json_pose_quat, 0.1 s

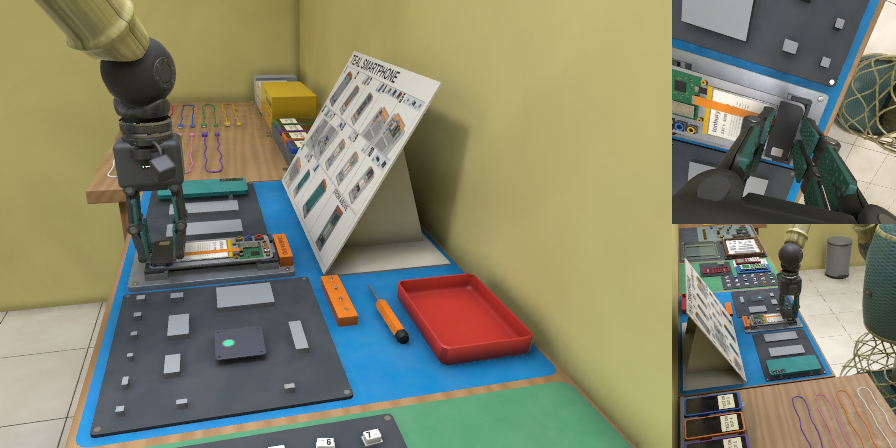R 573 65 40, 1 -1 -100, -100 7 -1, 34. Camera 603 -649 359, 28 88 -39, 96 -29 2
{"arm": {"position": [0.573, 0.065, 0.040], "rotation": [0.000, -0.683, 0.731, -0.006], "gripper": 0.034}}

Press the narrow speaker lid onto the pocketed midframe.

{"arm": {"position": [0.573, 0.065, 0.044], "rotation": [0.000, -0.683, 0.731, -0.005]}}
